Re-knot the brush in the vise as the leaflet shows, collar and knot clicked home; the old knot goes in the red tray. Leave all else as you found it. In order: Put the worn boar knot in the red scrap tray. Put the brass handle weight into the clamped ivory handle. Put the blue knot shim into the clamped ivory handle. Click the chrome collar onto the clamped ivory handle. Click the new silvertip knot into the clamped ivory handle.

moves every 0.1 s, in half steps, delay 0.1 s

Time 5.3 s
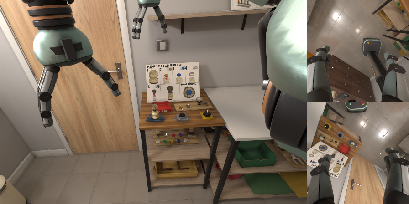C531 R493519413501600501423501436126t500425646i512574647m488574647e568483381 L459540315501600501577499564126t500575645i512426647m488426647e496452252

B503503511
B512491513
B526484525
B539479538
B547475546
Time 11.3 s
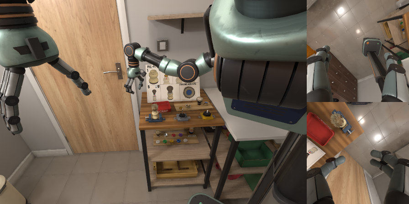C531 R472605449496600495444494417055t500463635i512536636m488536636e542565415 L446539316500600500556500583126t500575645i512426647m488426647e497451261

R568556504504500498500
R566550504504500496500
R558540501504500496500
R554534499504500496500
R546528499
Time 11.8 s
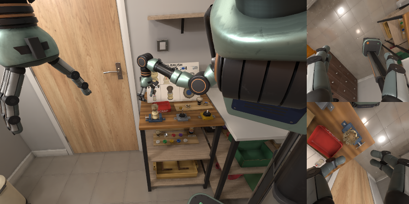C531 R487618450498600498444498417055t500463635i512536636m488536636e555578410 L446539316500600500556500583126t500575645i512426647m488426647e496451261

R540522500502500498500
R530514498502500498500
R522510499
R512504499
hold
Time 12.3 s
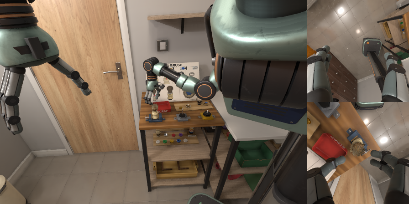C531 R494622450500600500444500417055t500463635i512536636m488536636e560582408 L446539316500600500556500583126t500575645i512426647m488426647e496451261

hold
hold
hold
R504498500
R504496500
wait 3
R506522500502496500500
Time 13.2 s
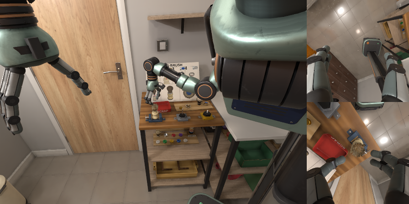C531 R494622449500600500444500417055t500463635i512536636m488536636e560582408 L446539316500600500556500583126t500575645i512426647m488426647e496451261

R510546497502494500500t500502497i500496495m500496495
R508556498500494500500t500506495i500495495m500495495
R504552500t500505495
R502546500i500496499m500496499
R502536500i500496500m500496500
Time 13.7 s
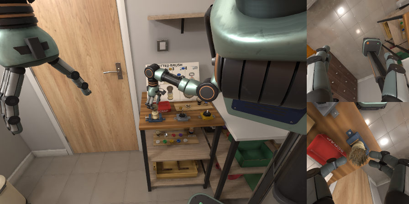C531 R495634449500600500447500415046t500468630i512531631m488531631e563584407 L446539316500600500556500583126t500575645i512426647m488426647e496451261

R502520502t500501500i500495500m500495500
Rt500502500i500495500m500495500
Ri500495500m500495500
Rt500506500i500495500m500495500
Ri500495500m500495500
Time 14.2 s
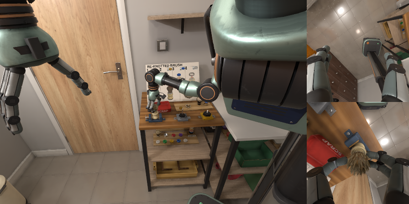C531 R495638449500600500447500415037t500470629i512524631m488524631e563584407 L446539316500600500556500583126t500575645i512426647m488426647e496451261

Rt500505500i500494500m500495500
Rt500504500i500500499m500499500
Rt500504500
Rt500505497i500494497m500494497
Rt500511493i500486494m500487494
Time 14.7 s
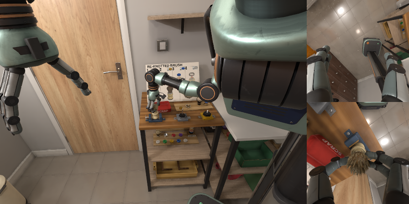C531 R495638449500600500447500415029t500476630i512523631m488522631e563584407 L446539316500600500556500583126t500575645i512426647m488426647e496451261

Rt500516490i500481491m500482491
Ri500483492m500484492
Rt500517492i500483493m500485493
hold
Rm500486494
R504492502t500516492i500484493m500485494
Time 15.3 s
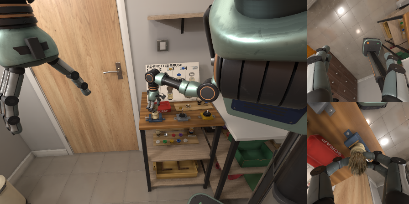C531 R495638449500600500447500415019t500480628i512517630m488516629e563584407 L446539316500600500556500583126t500575645i512426647m488426647e497451261

R504488502
R504482500t500516491i500483492m500485492
R504472500
R504456500t500511494i500487495m500489495
R504454502t500508496i500491496m500492496
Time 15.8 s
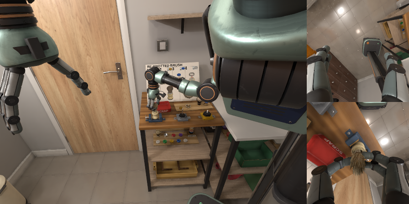C531 R495634449500600500447500415014t500483628i512515630m488513629e563584407 L446539316500600500556500583126t500575645i512426647m488426647e497451261

R507464522500502500500t500506498i500492497m500494498
R513482547t500504498i500494497m500496498
R523506577500504500500t500503499i500495498m500497499
R530522596500504500500t500502499i500496498m500498499
R534534604500504500500t500502500i500497499m500499500
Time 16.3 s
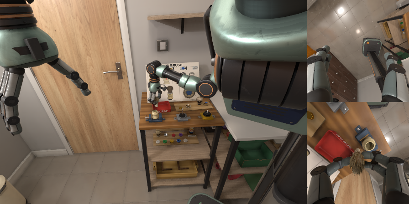C531 R498630461500600501445501416016t500481629i512515631m488513630e564582414 L446539316500600500556500583126t500575645i512426647m488426647e496451261

R530538596500504502500t500502500
R525536577500504502500i500497499m500499500
R517530549
R509516523i500497499m500499499
R504504506
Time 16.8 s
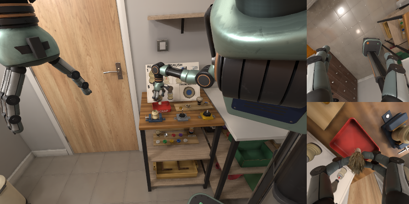C531 R504639481500600500443500418019t500479630i512516631m488514631e566576430 L446539316500600500556500583126t500575645i512426647m488426647e497451261

hold
Ri500496498m500498499
Rt500504498m500497499
Rt500505497
R510502499i500495497
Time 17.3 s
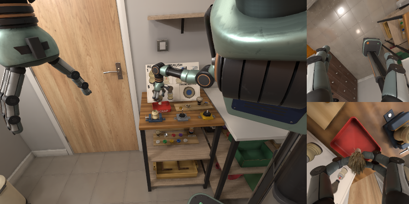C531 R504639481500600500443500418019t500479630i512516632m488515631e566576430 L446539316500600500556500583126t500575645i512426647m488426647e496451261

R524510503500502500500t500506497m500496498
R532522502i500494497
R526532502i500493497m500495498
R516536501t500507497
R508530500m500495498
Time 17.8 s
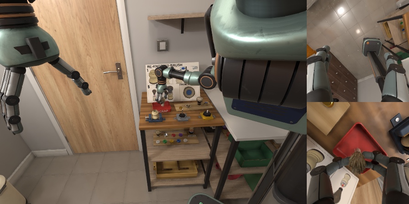C531 R509646482500600500442500418019t500479629i512516631m488514631e570578430 L446539316500600500556500583126t500575645i512426647m488426647e496451261

R504520498t500503499i500497499m500498499
R502510500t500499500i500500501m500501500
R500502500500500500500t500498500i500502500m500502500
Rt500497500i500503500m500503500
Rt500496500i500504499m500504500
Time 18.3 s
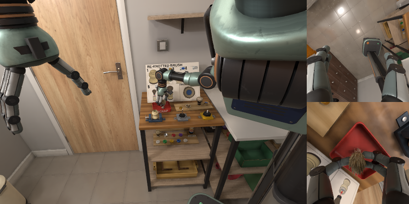C531 R509649482500600500442500418022t500478629i512517632m488516631e570578430 L446539316500600500556500583126t500575645i512426647m488426647e496451261

Rt500492501i500510499m500511500
Rt500488503i500516502m500517503
Rt500489504i500516505m500517505
Rm500511504
Rt500497502
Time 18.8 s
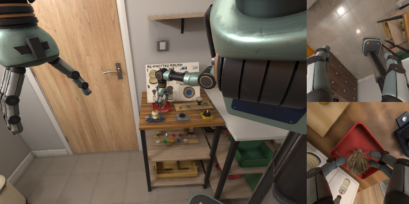C531 R509649482500600500442500418051t500465633i512533634m488533635e570578430 L446539316500600500556500583126t500575645i512426647m488426647e496451261

Ri500501501
R504494500
R504476498
R504452498t500499501
R502432500
R506428500
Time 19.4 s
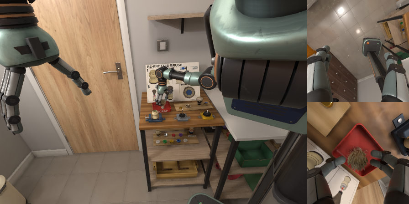C531 R510644481500600500442500418055t500463634i512536636m488535636e571579430 L446539316500600500556500583126t500575645i512426647m488426647e496451261

R528446492
R557476487498498500500t500503497i500496494m500496495
R585508485498496500500t500512494i500488494m500488495
R603530486t500512495
R603546486500498500500i500490499m500490499
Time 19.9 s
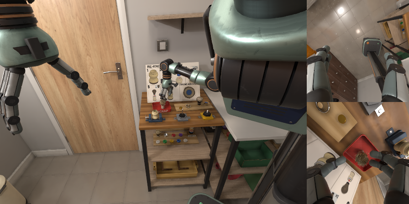C531 R520635479500600500443500418048t500466633i512532632m488531632e583583430 L446539316500600500556500583126t500575645i512426647m488426647e496451261

R597556488500498500500i500495500
R574550492t500502500i500497500m500497500
R548540495t500503500
R522522497i500499500
hold
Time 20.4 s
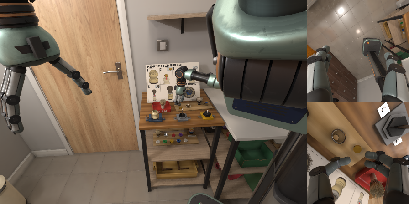C531 R541647477499600500444500417029t500476630i512522631m488522631e604586428 L446539316500600500556500583126t500575645i512426647m488426647e496451261

hold
R502498500
R502500500
R504516498500498498500
R504532494
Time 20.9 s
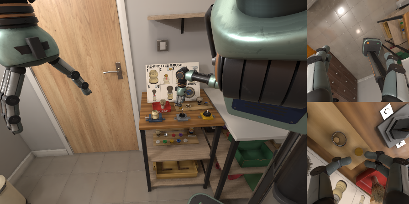C531 R542649477500600500445500417027t500478630i512522631m488522631e604587427 L446539316500600500556500583126t500575645i512426647m488426647e496451261

R502536496
R502528498t500503500i500496500m500495500
R502516500t500504500i500495500
Ri500495500m500494500
R502500500t500503500i500495500m500494500
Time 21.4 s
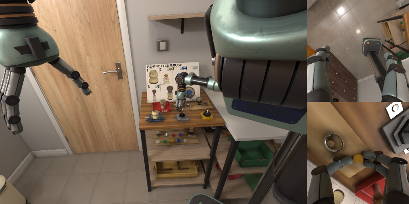C531 R542656476501600500445500416021t500480630i512518631m488518631e603587426 L446539316500600500556500583126t500575645i512426647m488426647e496451261

Rt500503500i500495500m500494500
Rt500503500i500495500m500494500
Rt500499499i500499499m500499499
R502498500t500502498i500498498m500497498
R502486500t500505496i500496497m500495496
R498472496t500508496i500495497m500494496
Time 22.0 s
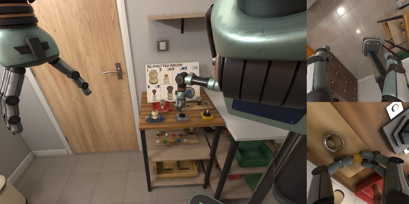C531 R542656476501600500445500416016t500481630i512515631m488514631e603587426 L446539316500600500556500583126t500575645i512426647m488426647e496451261

R479460485
R456456473t500508496i500493497m500493496
R434456460
R421458453500498500500m500493497
R413460447
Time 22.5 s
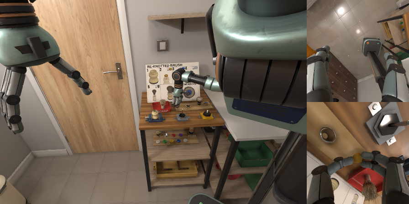C531 R534647471500600500445500416015t500482629i512514630m488514631e597589423 L446539316500600500556500583126t500575645i512426647m488426647e496451262

R413462447
R413464447
R417468449
R415470447500498502500
R417478449
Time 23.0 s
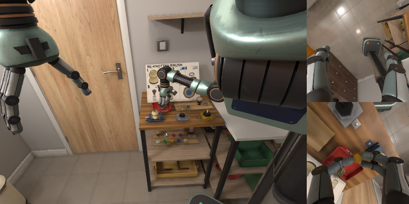C531 R508637456500600500446500416015t500482629i512514631m488513631e571587411 L446539316500600500556500583126t500575645i512426647m488426647e496451261

R434492460
R454504473
R479506487
hold
hold
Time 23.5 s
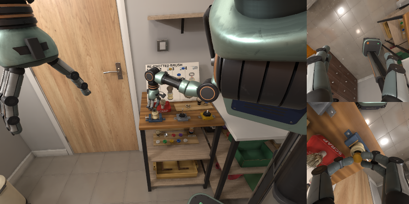C531 R495636449500600500447500415015t500482629i512514631m488513631e563584407 L446539316500600500556500583126t500575645i512426647m488426647e496451261

hold
hold
R502498500
R502502500504500496500
R500508498509500489500
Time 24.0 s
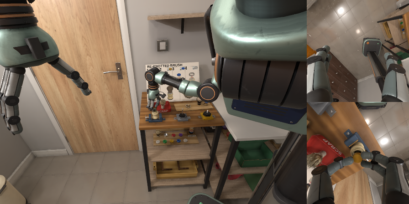C531 R495636449501600501446502416015t500482629i512514631m488513631e562584406 L446539316500600500556500583126t500575645i512426647m488426647e496451261

R500512498509500489500
R500514498
R502512500502500498500t500504498i500497498m500496498
R504506500t500499500i500499500m500499500
R504502500t500498500i500502500m500502500
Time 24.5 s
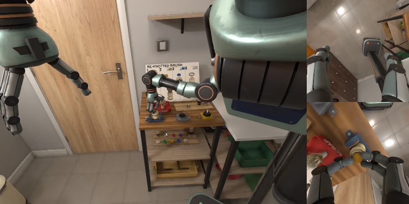C531 R495639449506600506447508416015t500482629i512514631m488513631e560583405 L446539316500600500556500583126t500575645i512426647m488426647e496451261

Rt500497500i500503500m500503500
Rt500495500i500507500m500508500
Rt500497500m500508500
Ri500505500m500506500
hold
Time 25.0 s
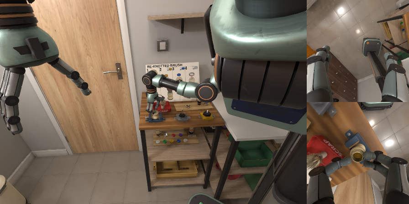C531 R495640449506600506447508416026t500477629i512520631m488520631e560583405 L446539316500600500556500583126t500575645i512426647m488426647e496451261

R508488502500502502500t500501500i500501500m500500499
R516470507498506502500
R533464514496514504500i500499500
R556472525496526506500
R572486532494534506500
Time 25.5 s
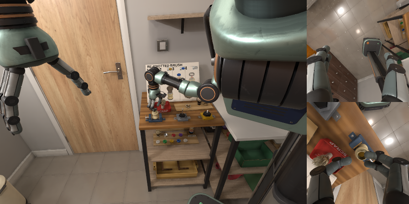C531 R501634451504600504438505422026t500478629i512521631m488521630e566585407 L446539316500600500556500583126t500575645i512426647m488426647e496451261

R576492536492536506500
R576496534490536509500
R576498534490536507500
R574500532490536507500
R574500532490536507500
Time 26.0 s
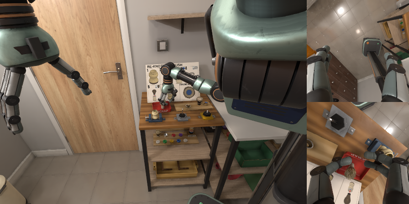C531 R518633459498600497418496443025t500478629i512521631m488521630e582589415 L446539316500600500556500583126t500575645i512426647m488426647e496451261

R576500534490536505500
R576500536488536505500
R574500534488536505500
R574500532488536505500
R576502532488536503500
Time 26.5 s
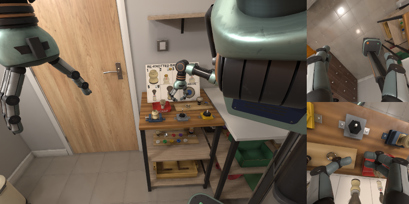C531 R538633468491599489404488474025t500478629i512521631m488521630e606586429 L446539316500600500556500583126t500575645i512426647m488426647e496451261

R576502532486536503500
R576500534486536503500
R574500532486534503500
R572500530484534503500
R574500530484534501500
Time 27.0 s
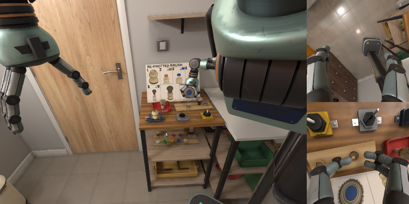C531 R559634477483597480402485511025t500478629i512521631m488521630e633568443 L446539316500600500556500583126t500575645i512426647m488426647e496451261

R574500532484534501500
R574502532482534501500
R572502530482534501500
R572504530482534499500
R568508530482532499500
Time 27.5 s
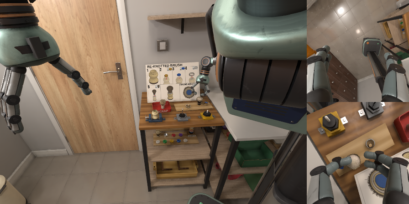C531 R577635485475593472410489543025t500478629i512521631m488521630e644551450 L446539316500600500556500583126t500575645i512426647m488426647e496451262

R568514528480530499500
R564524524480530497500
R557536519478530497500
R545544511482526497500
R530548504486520497500
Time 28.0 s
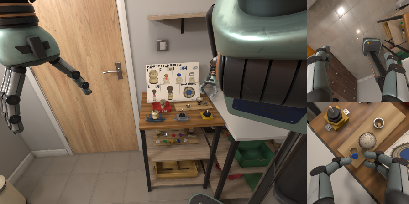C531 R593643491468587462425501566025t500478629i512521631m488521630e641556449 L446539316500600500556500583126t500575645i512426647m488426647e496451262

R516536499492512496500
R506518496496506498500
hold
hold
hold
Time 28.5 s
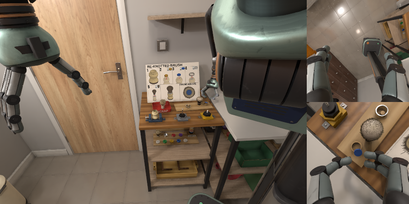C531 R594648491466586461429505571025t500478629i512521631m488521630e637560448 L446539316500600500556500583126t500575645i512426647m488426647e496451262

hold
hold
R500498498
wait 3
R498508492496506498500
R493518488494514494500
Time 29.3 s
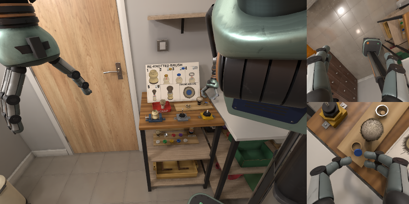C531 R594649491466585460430506572025t500478629i512521631m488521630e636561447 L446539316500600500556500583126t500575645i512426647m488426647e496451262

R491520486
R491518488
R493518488
R495514490t500504500i500496500m500496500
R498508494i500495500
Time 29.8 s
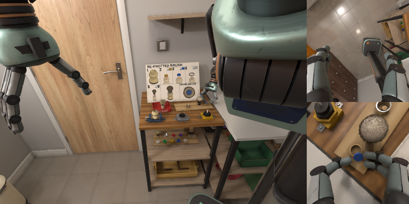C531 R592654488466585460434509575025t500478629i512520631m488521630e634564446 L446539316500600500556500583126t500575645i512426647m488426647e496451262

R500502498t500504500i500495500m500495500
R500500498t500503500i500495500m500495500
Rt500503500i500495500
Rt500499500i500495500m500499501
Rt500498500i500495500m500501500
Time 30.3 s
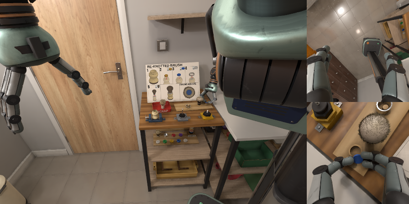C531 R592654488466586461434508575015t500482630i512513631m488516631e634565446 L446539316500600500556500583126t500575645i512426647m488426647e496451262

R502498498i500495500
R504486500t500502499i500499499m500499499
R506468504t500505498i500499499m500497499
R508444506504502498500t500507497i500498498m500495498
R502428502508502494500m500495499
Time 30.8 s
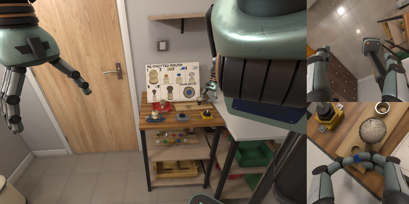C531 R592650489467586461434508575011t500484629i512509630m488515630e636563446 L446539316500600500556500583126t500575645i512426647m488426647e496451262

R481424489510502491500t500504501i500496501m500496501
R454432475510500491500
R426448462512500491500t500502502i500497501m500497501
R405464455511500489500t500503501m500496500
R397480452511500489500t500504500m500495500
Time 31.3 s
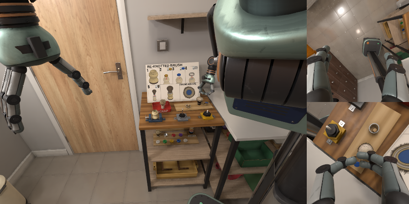C531 R579634483475592471435507576000t500489629i512505630m488509630e646546451 L446539316500600500556500583126t500575645i512426647m488426647e496451262

R395488454514500491500t500504500i500499500m500495500
R395492454514500491500t500500499m500501500
R397494456512500491500t500501499i500498499m500499499
R397498456512500491500t500503497i500496498m500498498
R395500454511500489500t500505498i500496498m500496498
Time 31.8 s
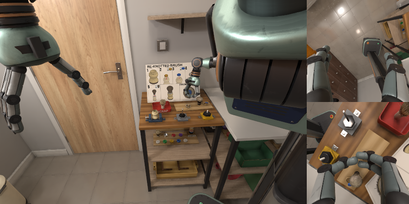C531 R554632473482596480436504576000t500492629i512504630m488506630e634568443 L446539316500600500556500583126t500575645i512426647m488426647e496451262

R393498454511498489500t500504498
R395498454512498491500t500501500i500499499m500499500
R399500454512500491500t500499501i500500501m500501501
R399500454512500491500i500500501
R397500456512500491500i500499500
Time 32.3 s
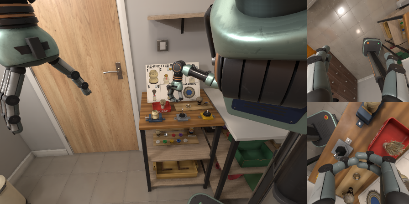C531 R526633461491599489436502576000t500494628i512503630m488505629e600588425 L446539316500600500556500583126t500575645i512426647m488426647e496451262

R397502456512500491500t500501500i500499499
R395506454512498491500t500502498i500498498m500499499
R403508458510498491500t500504498i500497498m500497499
R422512467508500494500t500501500i500500499m500500501
R449516477506500496500m500500501
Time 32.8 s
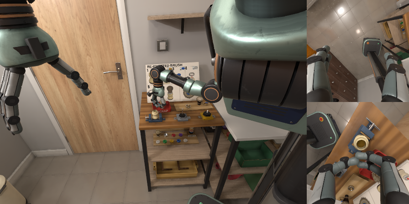C531 R499635450499600498435501576000t500494628i512502630m488504629e569586409 L446539316500600500556500583126t500575645i512426647m488426647e496451261

R477512489
R496502498502500502500i500499500
hold
R504498500
hold
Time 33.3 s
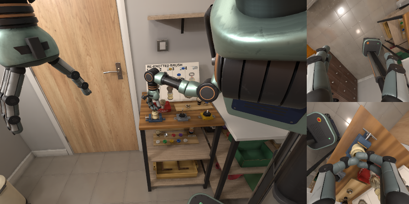C531 R494637448500600500435500576000t500494629i512503630m488505630e562584406 L446539316500600500556500583126t500575645i512426647m488426647e497451261

hold
R502500502
hold
hold
hold
R533496514498500502500t500499500i500501500m500501500
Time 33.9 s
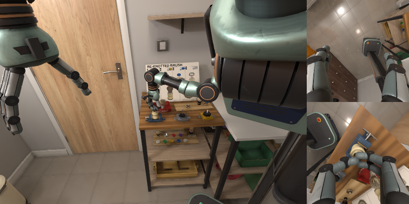C531 R494637448500600500435500576000t500494629i512503630m488505630e562584406 L446539316500600500556500583126t500575645i512426647m488426647e496451261

R566496528t500493500i500508500m500507500
R591496541496498504500t500487502i500514500m500514500
R601496546494498506500t500486501i500516500m500515500
R607498548494500506500
R605498548494500504500
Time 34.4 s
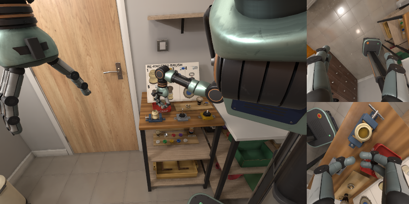C531 R510636455497600498434500575014t500483630i512514630m488515630e578589412 L446539316500600500556500583126t500575645i512426647m488426647e496451261

R603496546494498504500
R603496546494498506500
R601498546494498506500
R605498548492500506500
R603498546492500506500
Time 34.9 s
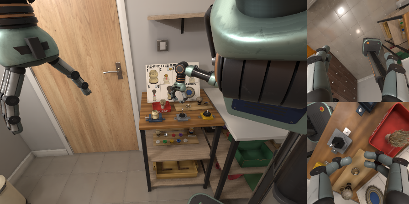C531 R537636468492599493433500575025t500478630i512521630m488521630e608586428 L446539316500600500556500583126t500575645i512426647m488426647e496451261

R605498546494498506500
R605498546494498506500
R605498546492498506500
R603498544492498506500
R603500544492498508500
